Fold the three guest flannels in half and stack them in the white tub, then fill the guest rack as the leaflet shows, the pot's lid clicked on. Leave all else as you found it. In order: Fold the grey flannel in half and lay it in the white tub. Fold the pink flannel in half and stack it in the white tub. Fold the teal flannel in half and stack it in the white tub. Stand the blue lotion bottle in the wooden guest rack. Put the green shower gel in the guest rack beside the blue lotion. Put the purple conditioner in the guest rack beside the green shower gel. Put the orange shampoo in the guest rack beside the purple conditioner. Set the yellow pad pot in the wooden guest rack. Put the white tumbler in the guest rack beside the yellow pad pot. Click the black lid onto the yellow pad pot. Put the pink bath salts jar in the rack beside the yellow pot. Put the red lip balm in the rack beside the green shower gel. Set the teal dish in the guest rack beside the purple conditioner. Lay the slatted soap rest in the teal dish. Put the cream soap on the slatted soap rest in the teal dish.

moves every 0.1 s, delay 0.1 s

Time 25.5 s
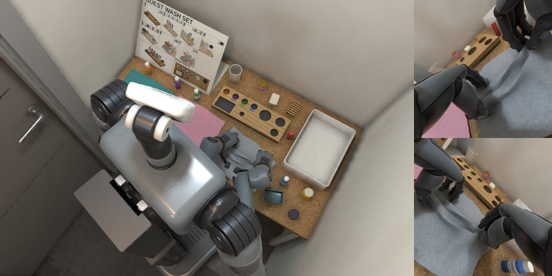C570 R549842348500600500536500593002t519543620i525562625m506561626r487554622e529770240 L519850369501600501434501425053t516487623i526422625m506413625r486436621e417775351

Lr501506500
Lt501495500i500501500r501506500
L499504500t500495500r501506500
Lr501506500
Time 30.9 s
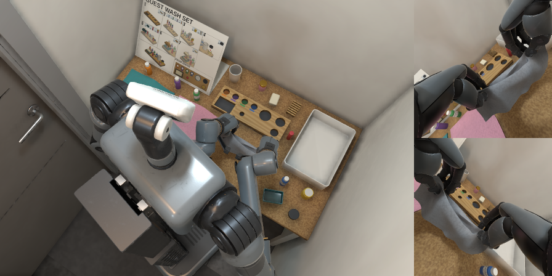C570 R548811351500600500536500593002t519543620i525562625m506561626r487554621e535767238 L516811371500600500434500425003t518454619i525434625m506434624r486439622e410773349

R496498504500504500500 L499498507500503500500e497499510
R493497506500505500500 L498497511500506500500
R491496507500507500500 L498497513500508500500
R489495509500509499500 L498496514500509500500
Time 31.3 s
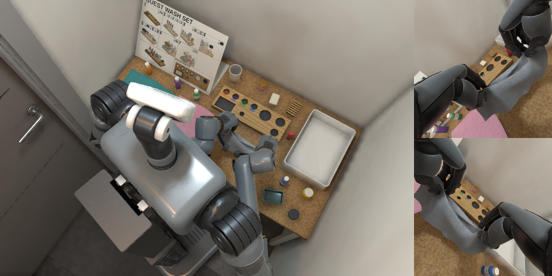C570 R546810353499600500542500591002t519543620i525562625m506561626r487554621e531770242 L516810374500600500430500429003t518454619i525435625m506434624r486439622e409772355

R488495509500510499500 L499494516500509500500i498525491
R488495510500510500500 L499494517500510500500
R488495510500510500500 L498495517499510500500
R488494510500510500500 L498495518499510500500t503479489m500508497
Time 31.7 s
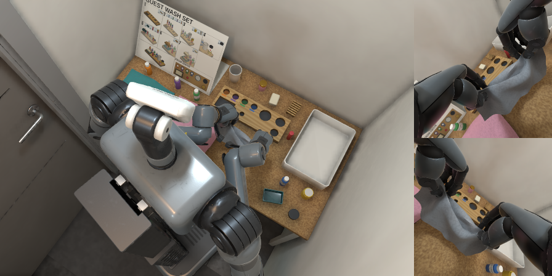C570 R541808357500600500555500584002t518543621i525562625m506561626r487555622e524774248 L515808381500600500420500440003t519454619i525435626m506434624r486440621e406770363

R488495510500510500500 L498495517500510500500
R488495510500510500500e489505517 L498495517500510500500
R488495510500510500500 L499495517500510500500
R488494510500510500500i498478491 L499495517500510500500r500502500
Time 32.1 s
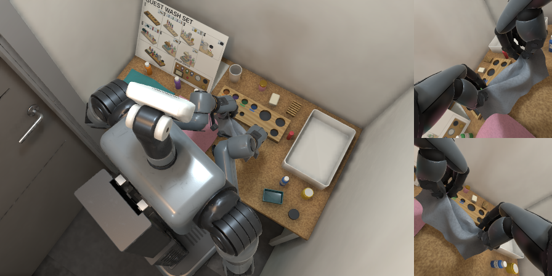C570 R536806361500600500567500574002t518543621i525562625m506561626r487555622e519776255 L515806389500600500412500453002t519454619i525435626m506435624r486440621e404766372

R488495509500510500500e496503517 L498495517500511500500i498525490
R488495509500510499500e505502518 L498495517500511500500
R489495510500510499500r500497499e508501519 L498495517500510500500
R488494510500510500500e506501521 L499495517499510500500
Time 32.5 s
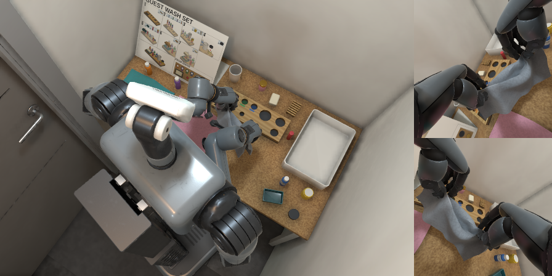C570 R531803365500600500577500563002t517543621i525561625m506561627r487555622e519777263 L514803396500600500405500467002t520454619i525435626m506435624r486441622e402761381

R488495509500510500500e498501520 L498496518499510500500
R488495510500510500500e490501520 L498495518500510500500
R488495510500510500500 L498495516500510500500t501479489
R489495508500508500500 L498495515500509499500
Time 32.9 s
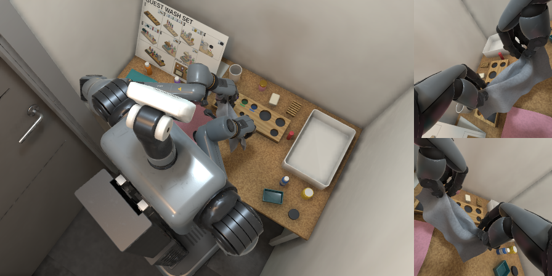C570 R526801370500600500586500551002t516543621i525561625m506562627r487555622e516778272 L513801403500600500402500482002t520454619i525435626m506435624r486441622e401754389

R492496506500507500500t505525487 L499496513500507499500
R495498505499505500500i498479491 L500497509500505500500
R496498503500504500500 L500498505500503500500
R498499501 L500499503
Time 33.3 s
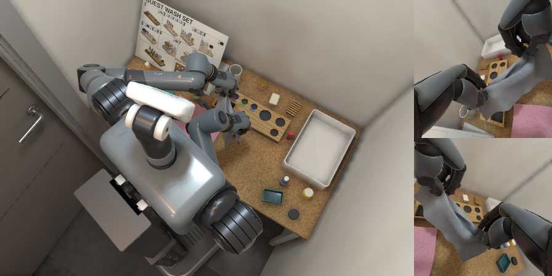C570 R522800372500600500591500542002t516542621i525560625m506562627r487554622e513777276 L513800408500600500400500492002t520454619i525435626m506435624r486441621e400750393

L500499501500501500500
hold
hold
hold
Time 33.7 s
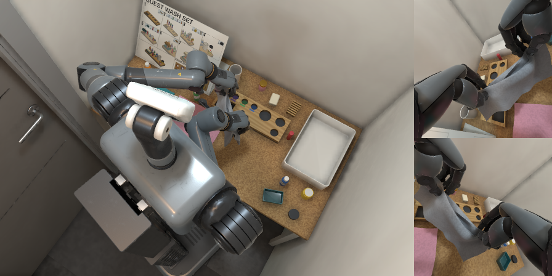C570 R522800373500600500591500541002t516542621i525560625m506562627r487554622e512777277 L513800409501600500400501493002t520454619i525435626m506435624r486441621e400750394

B502500496
B506500486
B511500472
B517499458
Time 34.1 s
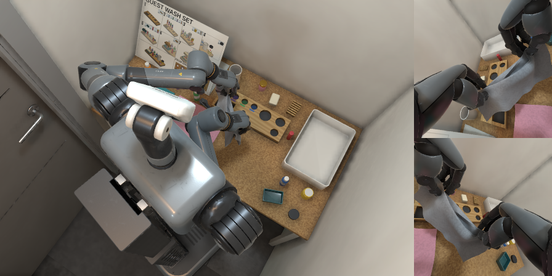C570 R525799372500600500592499539002t516542621i525560625m506562627r487554622e513777276 L516799408501600501400501495002t520454619i525435626m506436624r486441621e406750398

R504501500 B522499446
Rt505526487 L504501500 B526498438
B529498432
Rm500484492 B531498428
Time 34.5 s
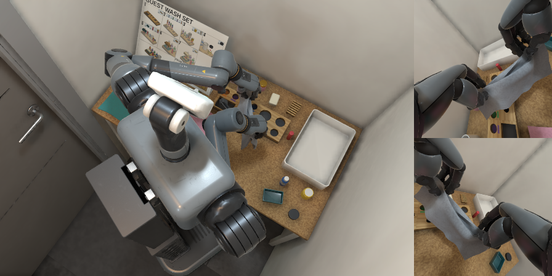C570 R542800368500600500597500525002t515542621i525560625m506562627r487554622e516777275 L539800405501600500400501509002t521453619i525435626m506436624r486441621e425750409

B531498427
B531498427
B530498430
B527498436
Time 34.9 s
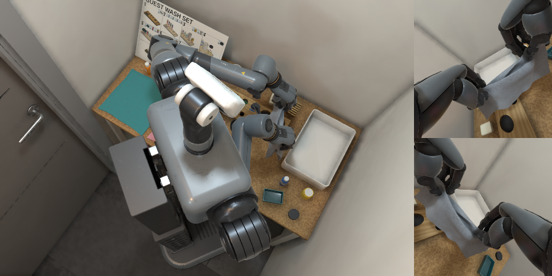C570 R569800355500600500600500501002t514542621i525559625m506562627r487554621e522777271 L575800392501600500406501533001t521453619i525435626m506436624r486441621e471750425

Lt500479489 B523498445
B519499457
Rr500498500 L497499500 B513499471
B508499483
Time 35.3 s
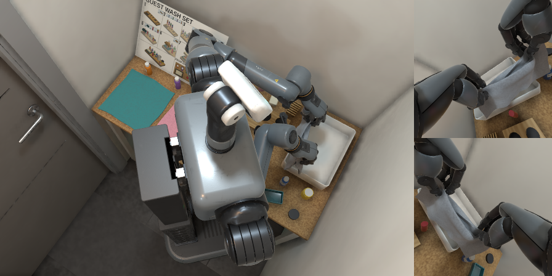C570 R585800344500600500599500485002t514542621i525558624m506562627r487553621e524777268 L597800379500600500412500548001t521453619i525435626m506436624r486441621e495750428

R497499502 L497499502i498526490
hold
hold
hold
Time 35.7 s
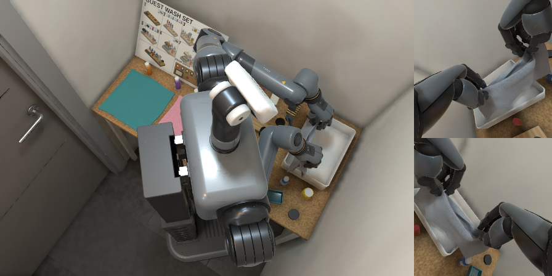C570 R586800343500600500599500483002t513542621i525558624m506562627r487552622e524777268 L598800378501600500413500549001t521453619i525434626m506436624r486441621e496750428

hold
hold
hold
Re516499492
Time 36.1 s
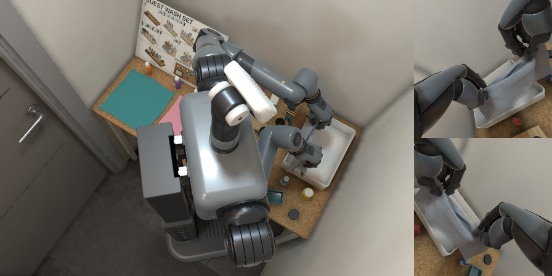C570 R586800343500600500599500483002t513542621i525558624m506562627r487552622e524777268 L598800378501600500413500549001t521453619i525434626m506436624r486441621e496750428

Re535498485
Re543495483
R501500499e543491485
Re543488487
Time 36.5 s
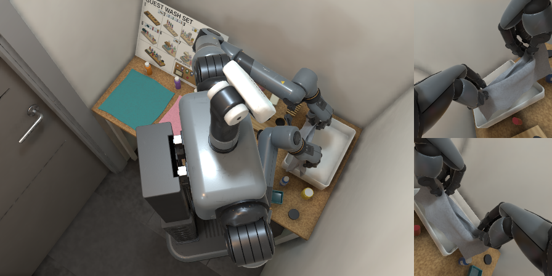C570 R586800343501600500599499483002t513542621i525558624m506562627r487552621e541775262 L598800378501600500413501549001t521453619i525434626m506436624r486441621e496750428

Re543485489
R499500501e542482491
Re541479493
Re540477495 L500500500
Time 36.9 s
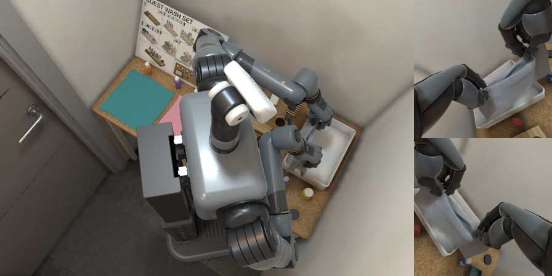C570 R586800343501600500599499483001t513542621i525558624m506562627r487552621e559767258 L598800378501600500413501549001t521453619i525434626m506436624r486441621e496750428

R500499500e538475497
Re536472500
Re535469502
R501501500
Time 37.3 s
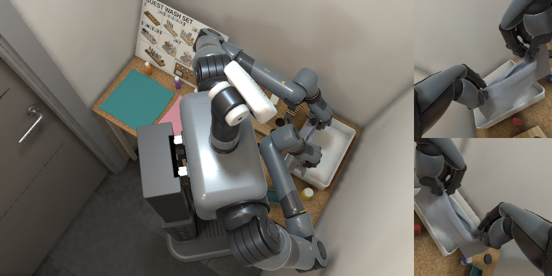C570 R585799343501600500599499483001t513542621i525558624m506562627r487552621e569761257 L598800378501600500413501549001t521453619i525434626m506436624r486441621e496750428

hold
hold
R499499500
hold
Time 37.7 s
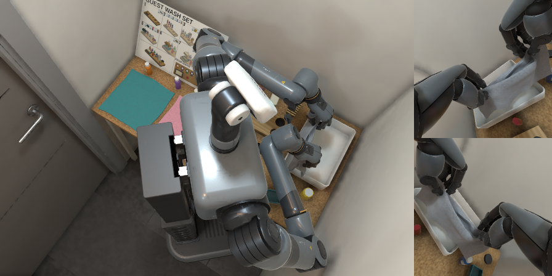C570 R585800343500600500599500483001t513542621i525558624m506562627r487552621e569761257 L598800378501600500413501549001t521453619i525434626m506436624r486441621e496750428

hold
hold
hold
R500500499
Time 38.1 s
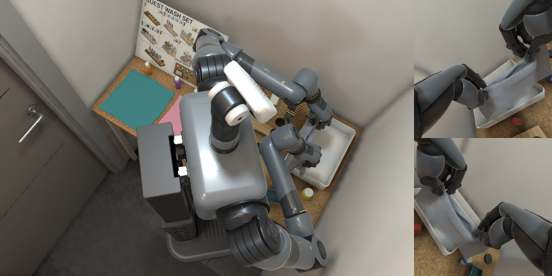C570 R585800343500600500599500483001t514542621i525558624m506562627r487552621e569761257 L598800378501600500413501549001t521453619i525434626m506436624r486441621e496750428

hold
hold
hold
hold
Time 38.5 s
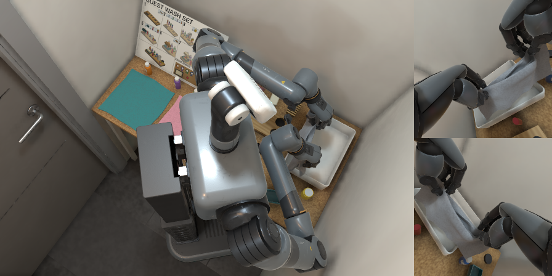C570 R585800343500600500599500483001t514542621i525558624m506562627r487552621e569761257 L598800378501600500413501549001t521453619i525434626m506436624r486441621e496750428

Re490508500
Re479515501
R499500500e474517502
Re474516503
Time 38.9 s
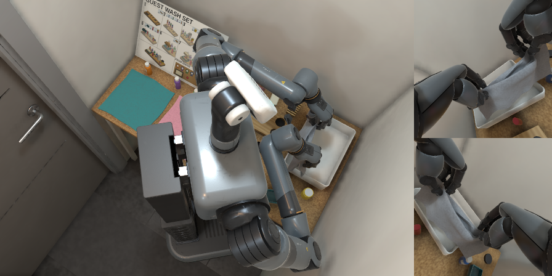C570 R585800343500600500599500483001t514542621i525558624m506562627r487552621e564764257 L598800378501600500413500549001t521453619i525434626m506436624r486441621e496750428

hold
hold
hold
Re497502500
